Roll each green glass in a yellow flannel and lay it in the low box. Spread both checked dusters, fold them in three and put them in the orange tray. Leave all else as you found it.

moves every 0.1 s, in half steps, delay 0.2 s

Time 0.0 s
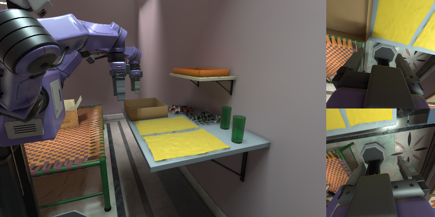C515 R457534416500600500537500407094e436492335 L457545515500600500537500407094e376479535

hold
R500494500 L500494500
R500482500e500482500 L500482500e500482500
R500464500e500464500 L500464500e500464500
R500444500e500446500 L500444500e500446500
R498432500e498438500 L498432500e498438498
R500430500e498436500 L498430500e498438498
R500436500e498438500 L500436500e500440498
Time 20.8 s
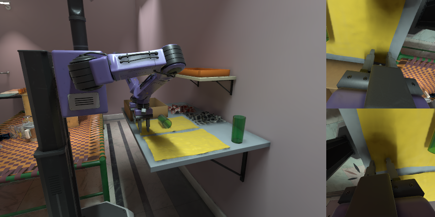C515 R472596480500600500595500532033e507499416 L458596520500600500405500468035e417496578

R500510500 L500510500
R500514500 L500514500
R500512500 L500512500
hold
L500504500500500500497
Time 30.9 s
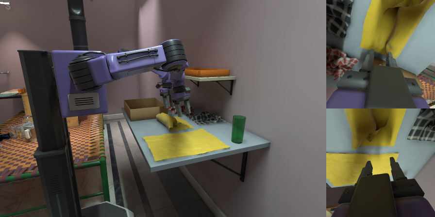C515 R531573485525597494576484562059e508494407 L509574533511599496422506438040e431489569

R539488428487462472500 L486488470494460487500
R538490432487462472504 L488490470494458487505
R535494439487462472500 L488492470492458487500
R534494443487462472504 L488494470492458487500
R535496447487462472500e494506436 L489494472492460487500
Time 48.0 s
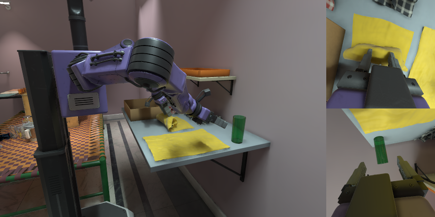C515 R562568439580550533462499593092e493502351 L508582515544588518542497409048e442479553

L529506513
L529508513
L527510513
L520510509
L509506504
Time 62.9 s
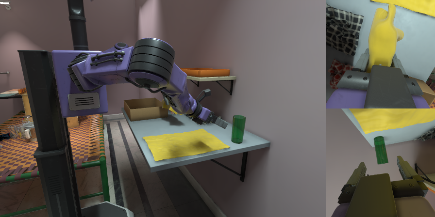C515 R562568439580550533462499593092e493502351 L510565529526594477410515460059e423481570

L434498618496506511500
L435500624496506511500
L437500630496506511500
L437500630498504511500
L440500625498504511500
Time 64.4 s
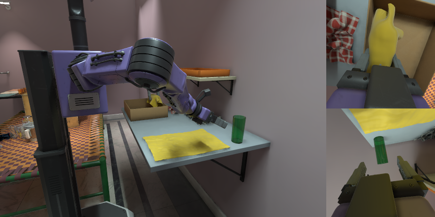C515 R562568439580550533462499593092e493502351 L481574586510595471406500467059e398496582

L493552497
L489544494
L482534493
L476528490
L473522489
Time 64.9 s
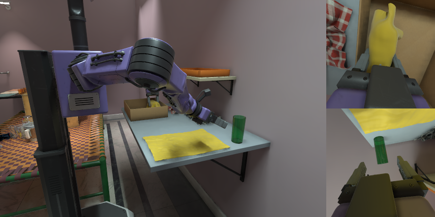C515 R562568439580550533462499593092e493502351 L480586586510595471406500467059e400499583

L475518488
L478516492
L485512495
L489508496
hold
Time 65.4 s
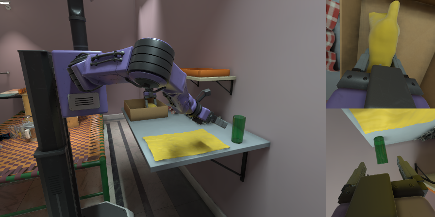C515 R562568439580550533462499593092e493502351 L475591584511595471406500467059e396501583

L496504499
hold
hold
L498502498500500502510
L498500498500500502514
hold
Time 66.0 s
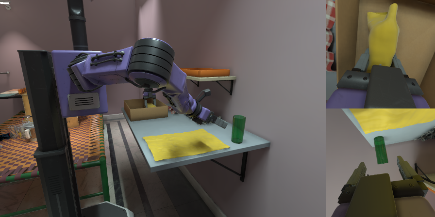C515 R562568439580550533462499593092e493502351 L474591583511595471406501466059e395501583

L500498500500500500510
hold
hold
hold
hold
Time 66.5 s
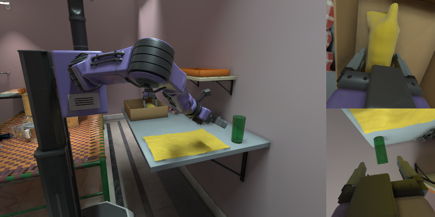C515 R562568439580550533462499593092e493502351 L474591583511595471406500466083e395501583

R507502503 L497494507
R513504504 L496486513
R524508508 L493470520
R531510513 L494458521e482502501
R535514514 L493448518
R535514514 L496438511500500500494
R535516512 L493428495502500502500
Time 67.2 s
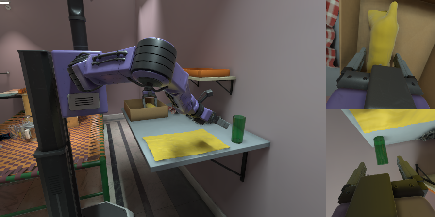C515 R566569441580550533462499593092e496501355 L473587586511595471406500466083e392501583

R535514512 L490418477505500503488
R535514512 L484416448509502504500
R533514512 L482422424511502504496
R531512513 L483446406511502504500
R531512513 L489472398511500504495
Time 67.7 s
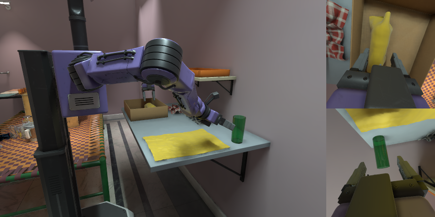C515 R573573443580551533463499593092e500501360 L471571583509596474406500467061e385499583

R529514513 L496492391509500504500
R529516513 L501500386509500504495
R528514511 L506500379509500504500e540466497
R528514509 L509500374511502504495e558456493
R526514509 L513500372511502504500e575446488
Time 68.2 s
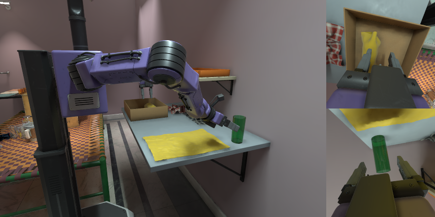C515 R579575446580550533463499593092e503502366 L470567562507598482406500467051e385496582

R526514509 L514500369509502504495e586440482
R526514509 L514500367509500504500e597438474
R524514510 L514500367509500504496
R524514510 L514500369509500502500
R524512510 L515500371509500502500
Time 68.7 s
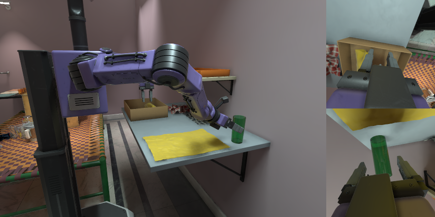C515 R584578448580550533463499593092e505503370 L472566538504599489406500467041e398487580

R524514510 L513504373e606452436
R522512508 L514508375504500501496e605464430
R522514508 L512514376502500502500e602474426
R520514509 L514518377502500502500e601480418
R520514509 L514524375502502502500e599488410
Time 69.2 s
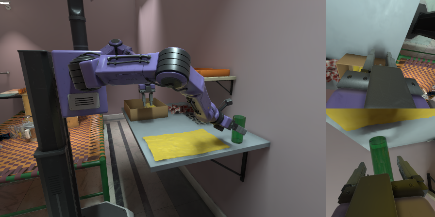C515 R590581450580550533462499593092e507506375 L475567510502600496406500467033e425474565

R520514509 L514528375502502502496e596496403
R520514507 L514532377502500502500e589504398
R518514507 L515534381502500502500e580510396
R513510506 L513530396502500500500e564514409
R511508504 L511524417502500500500e549514426
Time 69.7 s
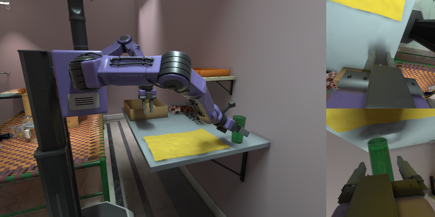C515 R593584452580550533462499593092e508508379 L478572488500600498405500468029e441472550

L507514448
L503506475
hold
hold
hold
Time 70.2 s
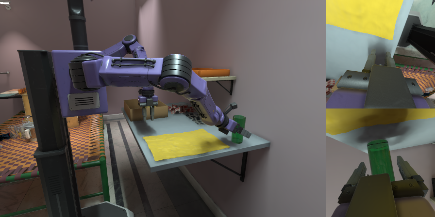C515 R596586452580550533462499593092e508509381 L479577472500600500405500467029e451475535

hold
R500500500500500500494
hold
R500500500500500500494
R500500500500500500494
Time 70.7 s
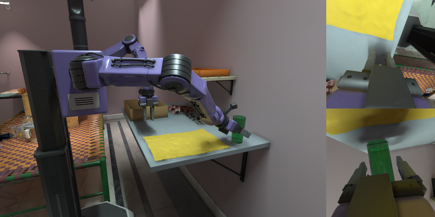C515 R596585452580550533462499593086e508509381 L480576472500600500405500467029e451475536

R500500500500500500494
R500498500500500500494
R500498500500500500494
hold
hold
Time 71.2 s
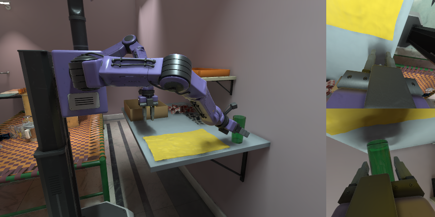C515 R596585452580550533462499593070e508509381 L480576472500600500405500467029e451475536

R500500500500500500494
hold
R498500500500500500494
hold
R498500500500500500494
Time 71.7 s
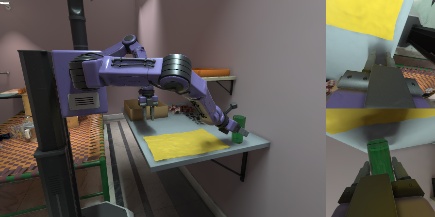C515 R596585452580550533462499593059e508509381 L480576472500600500405500467029e451475536

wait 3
R496490499
R491478498
R487462494
R478456492500502500500
R472460489504510509500e491468475
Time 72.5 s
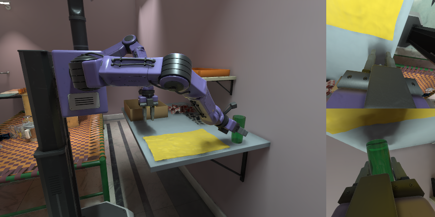C515 R595584452580550533462499593059e508507380 L480577472500600500405500467029e451475536

R463474488510518521500
R455486490514524530500
R450492491516528534500
R442496492517528536500
R438496493517530536500
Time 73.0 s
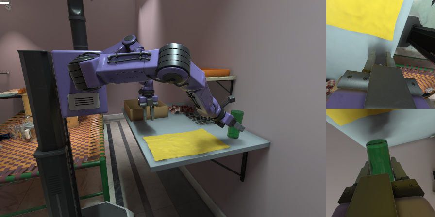C515 R588578450577557528472491596059e506500375 L480577472500600500405500467029e451475536

R434498496517530536500
R433498498517530536500
R433502500517530536500
R433502500517530538500e494488491
R437502499517530538500
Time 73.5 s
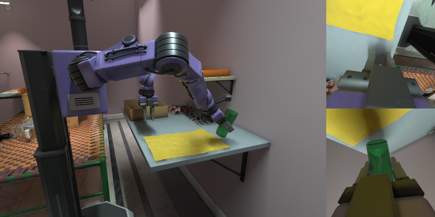C515 R577577449567571522493477597059e505495374 L480576472500600500405500467029e451475536

R439502499517530538500
R443502500517530536500
R443504500517530536500
R445504502517530536500
R445506502517530536500
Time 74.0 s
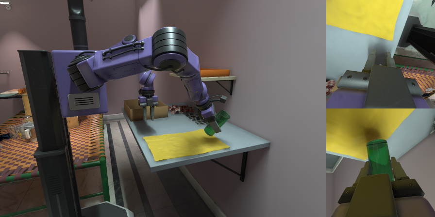C515 R564578449552584518521467592059e504493372 L480576472500600500405500467029e451475536

R447506502517530536500
R448506504517530536500
R448506504517528536500e495508483
R448508506517528536500
R448508504517528536500
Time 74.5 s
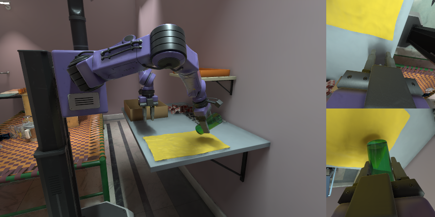C515 R552579449532593520551465579059e502492369 L480576472500600500405500467029e451475536

R450510503517530536500
R450510503517530536500
R450510505519530535500
R448510506519530535500
R448512504519528535500
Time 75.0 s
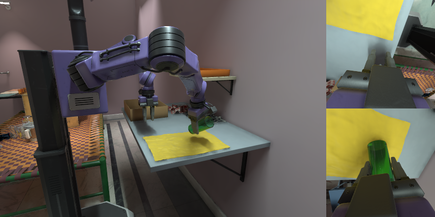C515 R543581450515595526571471564059e502494367 L480576472500600500405500467029e451475536

R448512504517528536500
R448514504517528536500
R443522502517528536500
R441532501516526532500e492534477
R447542500513524528500
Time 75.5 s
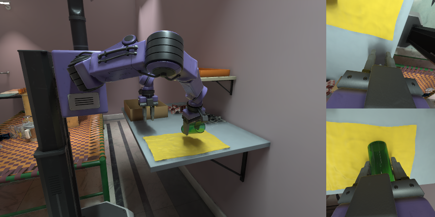C515 R532584451496593537589486543059e500498362 L480576472500600500405500467029e451475536

R459546499511520524500
R476542500507514517500
R488534500
R496522501
R498514500
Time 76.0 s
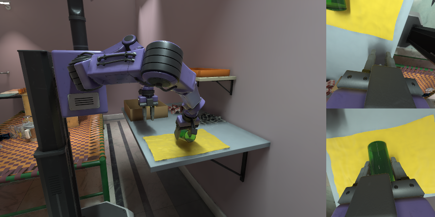C515 R523592451487588546596499529059e499503359 L480576472500600500405500467029e451475536

R500506500
hold
hold
hold
R500500500500500500510
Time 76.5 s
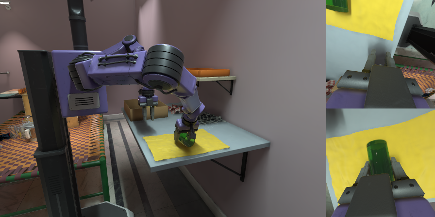C515 R523595451486587547596500528059e500504360 L480576472500600500405500467029e451475536

R500500500500500500509
hold
hold
R500500500500500500515
hold
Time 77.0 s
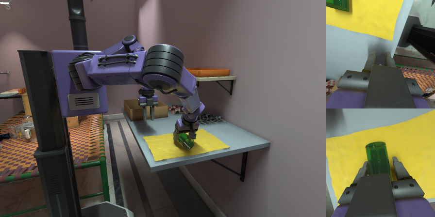C515 R523595451486587547596500528068e500504360 L480576472500600500405500467029e451475536

hold
hold
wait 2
R501490496 L500506490
R502480489 L500514478
R505464481 L501524461
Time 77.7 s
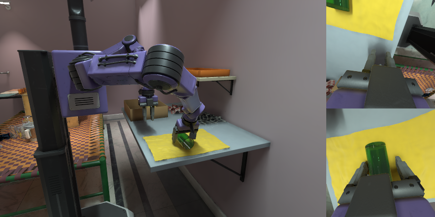C515 R523595451486587547596500528083e500504360 L480577472500600500405500467029e451475535

R505452473498500498491 L501530451
R501440461491498496500 L501534449
R491436453480498493486 L501536451
R475440442470496491500e467470463 L501536461
R457452433463496488489 L500534469
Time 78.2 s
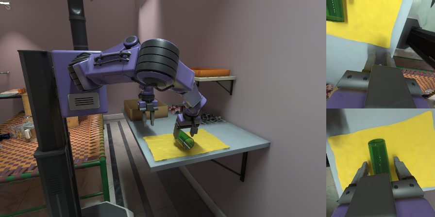C515 R523585445488589543596499529061e495500354 L480582463500600500405500467029e455478526

R437474422461496489500 L500534478e516526477
R422496417463498488490 L501534482e515526481
R406518412466498490500 L501534486e514526485
R400530413466498490489 L500534488
R406536422466496490500 L501532492
